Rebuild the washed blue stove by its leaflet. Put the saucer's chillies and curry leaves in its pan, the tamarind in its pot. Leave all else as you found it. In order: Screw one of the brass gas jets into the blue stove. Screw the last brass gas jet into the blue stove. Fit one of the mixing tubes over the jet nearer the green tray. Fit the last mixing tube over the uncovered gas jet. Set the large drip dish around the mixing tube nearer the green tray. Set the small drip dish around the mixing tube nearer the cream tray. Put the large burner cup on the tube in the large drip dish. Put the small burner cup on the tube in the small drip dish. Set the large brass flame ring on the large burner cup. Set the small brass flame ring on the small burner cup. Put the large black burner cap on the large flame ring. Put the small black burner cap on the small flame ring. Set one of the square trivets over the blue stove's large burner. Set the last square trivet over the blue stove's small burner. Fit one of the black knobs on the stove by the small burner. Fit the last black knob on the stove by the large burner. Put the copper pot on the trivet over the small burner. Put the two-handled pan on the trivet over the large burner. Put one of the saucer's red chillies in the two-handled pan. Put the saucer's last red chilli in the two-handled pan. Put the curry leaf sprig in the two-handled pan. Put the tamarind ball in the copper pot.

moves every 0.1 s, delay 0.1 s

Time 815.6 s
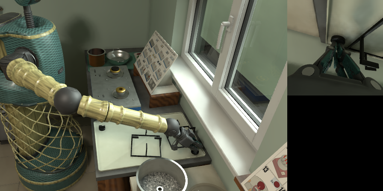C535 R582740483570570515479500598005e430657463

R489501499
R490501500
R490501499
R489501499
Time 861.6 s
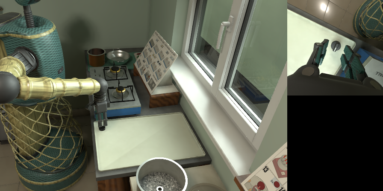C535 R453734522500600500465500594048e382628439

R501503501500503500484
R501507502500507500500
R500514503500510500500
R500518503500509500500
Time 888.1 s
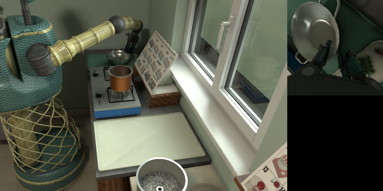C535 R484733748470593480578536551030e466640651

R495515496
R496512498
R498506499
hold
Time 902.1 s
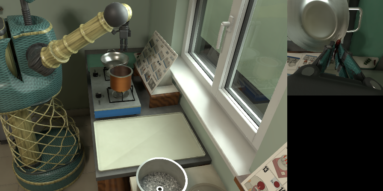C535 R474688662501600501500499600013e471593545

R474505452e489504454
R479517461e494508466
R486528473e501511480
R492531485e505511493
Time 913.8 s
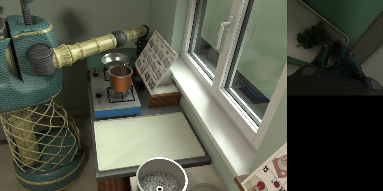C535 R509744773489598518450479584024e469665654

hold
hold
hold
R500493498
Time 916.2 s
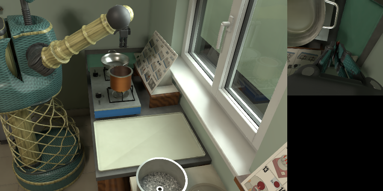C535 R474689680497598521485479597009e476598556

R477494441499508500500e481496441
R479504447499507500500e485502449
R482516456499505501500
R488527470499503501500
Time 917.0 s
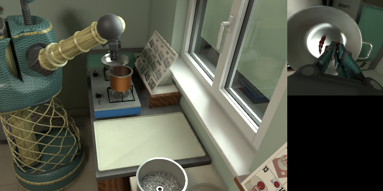C535 R462701649500598521498479598009e469599526

hold
hold
hold
R500500500
R500502499
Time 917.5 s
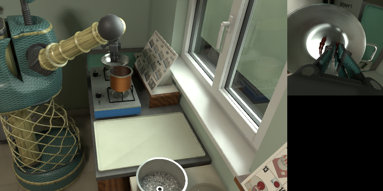C535 R462702649500598521498479598009e470600526

R499504499
R499505498
R499505498
R499505498
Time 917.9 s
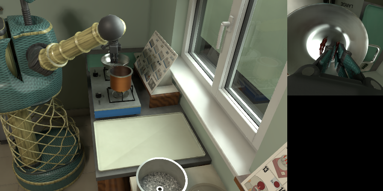C535 R462704648500598521498479598009e470601526

R499505498
R499505498
R499505498
R499504498
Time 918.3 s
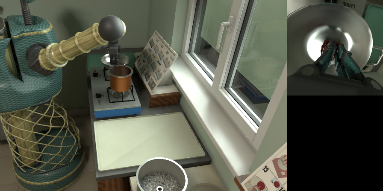C535 R461706647500598521498479598009e470601526

R499503498
R499502499
hold
hold
R500500500500501500507
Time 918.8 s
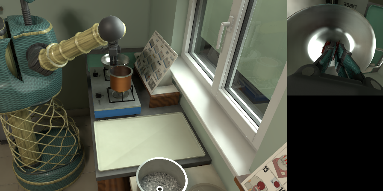C535 R461708647500598521498479598009e471602526

hold
hold
hold
hold
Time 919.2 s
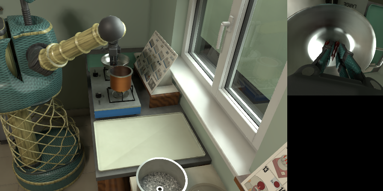C535 R461708646500598521499479598016e471602526

hold
R499492501e500502496
R500482502e497499494
R503469507
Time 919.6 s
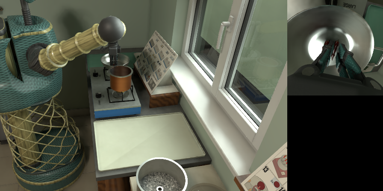C535 R461704647500598521499479598016e470602524

R507462516499501501540
R514468532498502501540e501484528
R521480546497503501540e509487547
R525490555497504501535e511490558
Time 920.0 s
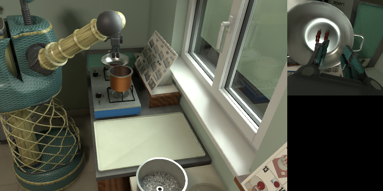C535 R467691659500598518502482598063e470595535

R526495557497504501500e511493561
R526499556498504500500e511498562
R526504556498504500500e510502561
R526510556498504500500e509507562
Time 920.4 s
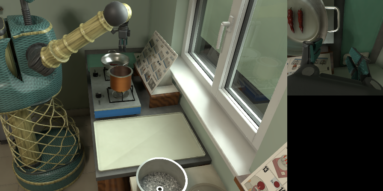C535 R477690680499599514507486599079e473594555

R527514556497504500500e508511562
R526518554497504499500e507516561
R526521554498504499500e506520560
R525524552498504500500e505523558
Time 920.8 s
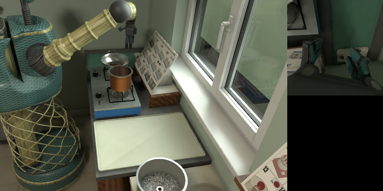C535 R488696703499600509513491599080e477598582

R525526552498504500500e503526558
R524528551498504499500e501530557
R525529551498504499500e498534557
R525529550498504499500e495536557
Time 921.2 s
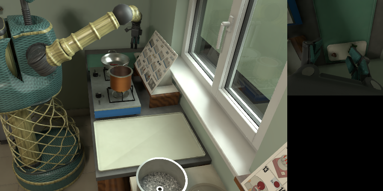C535 R498707726499600505518495598080e478610607

R524530550498504499500e492540557
R523531549498504499500e489544557
R523533546498504498500e486549556
R518536535e488545544
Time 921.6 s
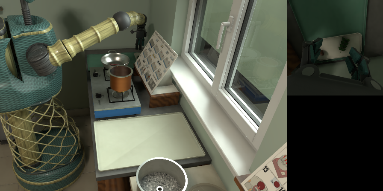C535 R509719747498600501524499597080e475628632

R512539523500501498500e491538532
R507532512500501499500e495528518
R503523504
R501513500
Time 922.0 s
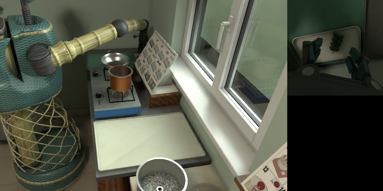C535 R513734756499600500526500597080e471646648

hold
hold
hold
R500500500500500500480
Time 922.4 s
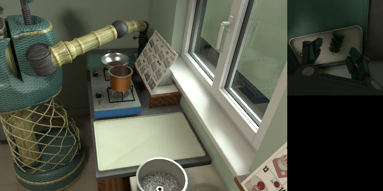C535 R513735756500600500526500597079e471646648

R500502500
R500505501
R500506501
R500506500
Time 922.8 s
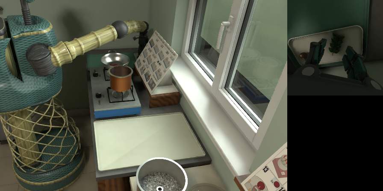C535 R513737756499600500526500597060e471648648

R500505500
R500505500
R500506500
R499506500
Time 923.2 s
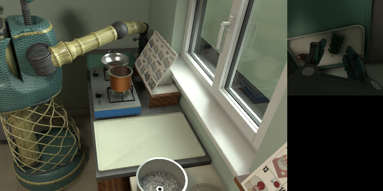C535 R513739756499600500526500597059e471649649

R499505500500500499500
R500505500
R500505500
R500506500
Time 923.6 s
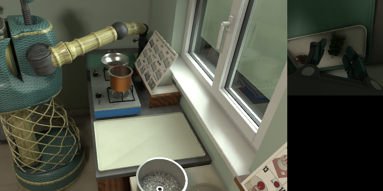C535 R513741756500600500526500597060e471649649

R500506500
R500505500
R500505500
R500504500
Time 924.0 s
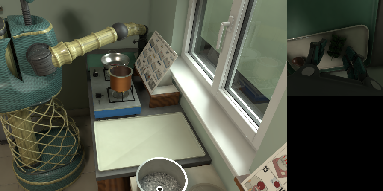C535 R513744756500600500526500597060e470651649

hold
hold
R499500500500500500482
hold
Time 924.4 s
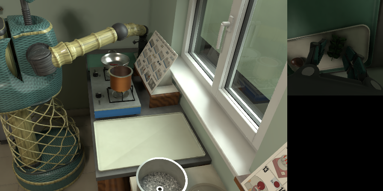C535 R513745756500600500526500597059e470651649

R500500500
hold
hold
hold
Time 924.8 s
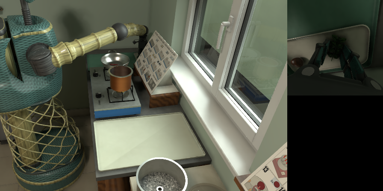C535 R513745756500600500526500597042e470651649

R500492500
R499482499e502491494
R497467494
R494456486
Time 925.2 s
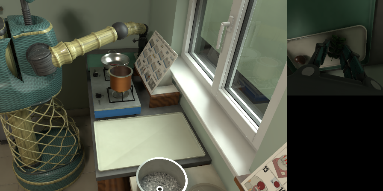C535 R513738755500600500526500597042e471647647

R488452475
R484455464e512451458
R481458458e511452452
R480461455e508454451
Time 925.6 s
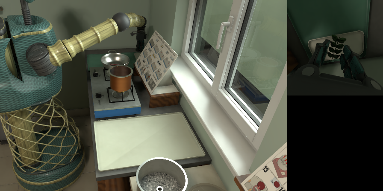C535 R508721744501600501526499597042e474631636

R479463454e504457452
R479464453e501459451
R479467452e500463451
R478470450e498466450
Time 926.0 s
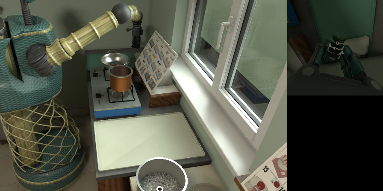C535 R498703722501600501526499597042e476607609

R477473449e496469450
R476476448e495473449
R477479447e494476448
R476482445e492478447
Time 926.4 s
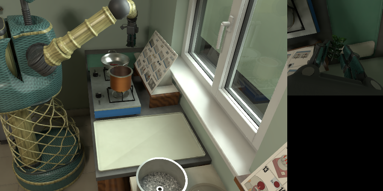C535 R488693700501600501526499597042e474595587

R476484444e491481446
R475486444e490484446
R475488444e489488445
R475489444e488490444
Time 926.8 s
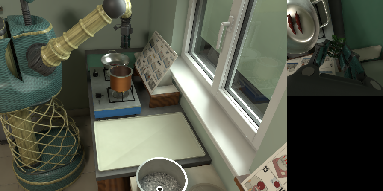C535 R479688679501600501526499597042e471589569

R475491444e487493444
R475495445e486497445
R478505451e489502454
R483516460e495506465
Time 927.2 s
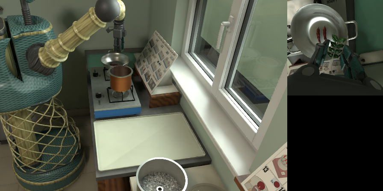C535 R468685656501600501526499597042e465586545

R489527474e502508482
R493532484e506509495
R496528493e507507502
R498521497e506505505
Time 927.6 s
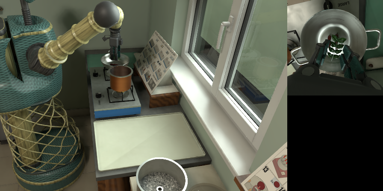C535 R464697645500600501526499597042e465589536

R499511499e504503504
hold
hold
hold
hold
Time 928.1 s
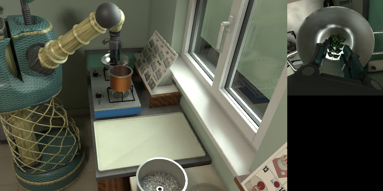C535 R464700645500600500526500597042e466590537

R500500501
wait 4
R500502501
R500504501
R500505500
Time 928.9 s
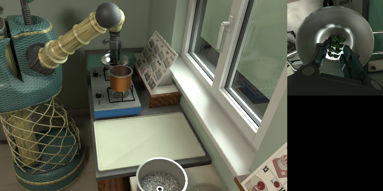C535 R464700645500600500526500597042e466590537

R500505500
R500505500
R500505500
R500505500
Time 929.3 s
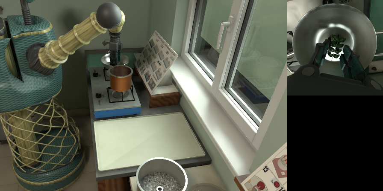C535 R464703645500600500526500597042e467591538

R500505500
R500505500
R500503500
R500502500
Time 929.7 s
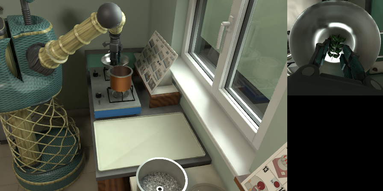C535 R464705645500600500526500597042e468591539

hold
hold
hold
hold
R499500500500500500509
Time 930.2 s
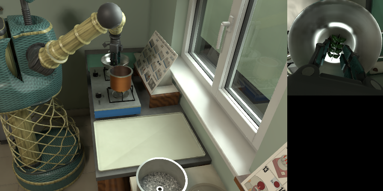C535 R464705645500600500526500597042e468591539

hold
hold
hold
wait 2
R500491501e498500496
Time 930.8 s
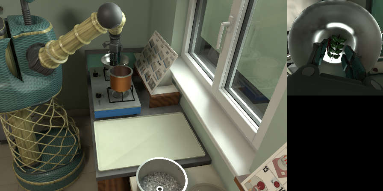C535 R464705645500600500526500597051e468591539

R501480502e495497493
R505466508e492493495
R512459517500499500518e493490503
R523466532e501493521
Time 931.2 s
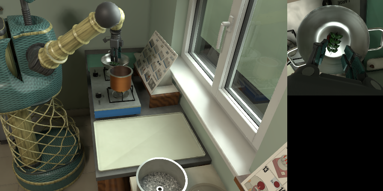C535 R467692648500600501526499597052e465588537

R532480545500498500500e509498538
R538491552500497500500e514503549
R539497554e515507552
R538504553500498499500e516512553
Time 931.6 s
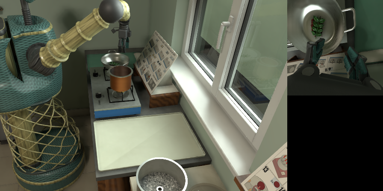C535 R479686666499600500523500597069e468588550

R538511553500497499500e516517554
R538519552e516521553
R536524551501498499500e515524552
R535527550501498499500e514527552
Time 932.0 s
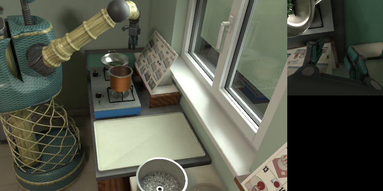C535 R497693691499600499520501598069e477598579

R534530548501498499500e513530551
R534532547501498499500e511534550
R534534546501498499500e508536550
R534535546500498499500e506540551
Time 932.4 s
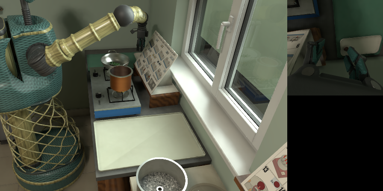C535 R510704708499600500517500599069e481608595

R532536544500498499500e504543549
R525540536e502541541
R517542524501499498500e502534528
R509535512
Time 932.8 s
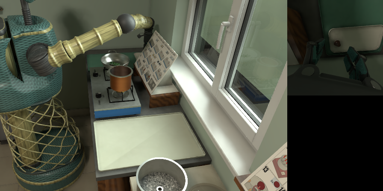C535 R523722726499600499514501599069e483629619

R504525504
R501513501
hold
R499500500
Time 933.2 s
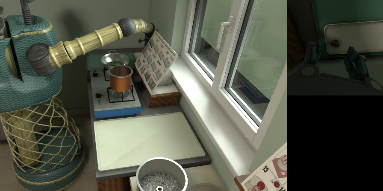C535 R524729727500600500514500599069e483633621

hold
R500500500
hold
R500501500500497500479
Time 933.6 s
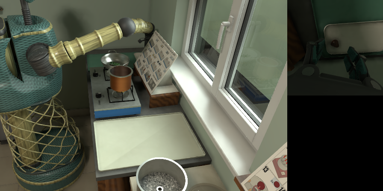C535 R524729727500600500514500599069e483633621

R499503500500493500500
R500506499500487500500
R500509499500479500500e505511497
R500513499500478500500e505513497
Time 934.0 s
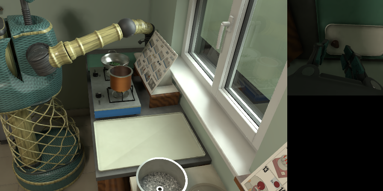C535 R524731727500600500495500600048e484635620

R500516499500484500500e504513499
R500516500500492500500e503512500
R500516500500497500500
R499517499
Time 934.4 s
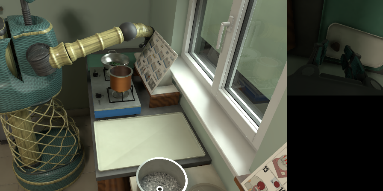C535 R524738727500600500479500598048e486640620

R499516500
R500510500
R500504500
R500501500500500500481
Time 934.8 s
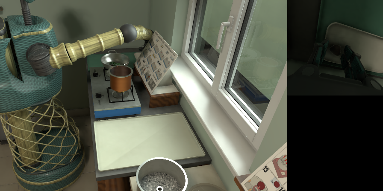C535 R524743727500600500479500598048e486643621

hold
hold
hold
hold
